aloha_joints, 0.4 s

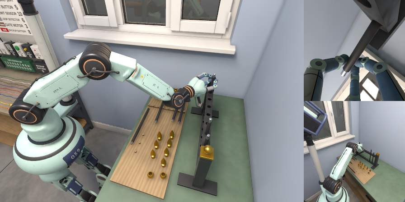R joints -22 49 80 -43 -52 -63, 686 430 302, 58 81 -1, -81 58 0, 7, tips 0 -21 146, 5 4 146, -5 4 146. Torso joints 304. Base. Camera 646 -309 787, -27 69 -67, 95 32 -5
[-0.386, 0.853, 1.400, -0.755, -0.901, -1.093, 0.05, 0.000, -0.021, 0.146, 0.005, 0.004, 0.146, -0.005, 0.004, 0.146, 0.304, 0.000, 0.000, 0.000]

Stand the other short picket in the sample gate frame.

[-0.384, 0.908, 1.389, -0.734, -0.934, -1.130, 0.10, 0.000, 0.001, 0.135, -0.019, -0.010, 0.126, 0.020, -0.011, 0.125, 0.304, 0.000, 0.000, 0.000]
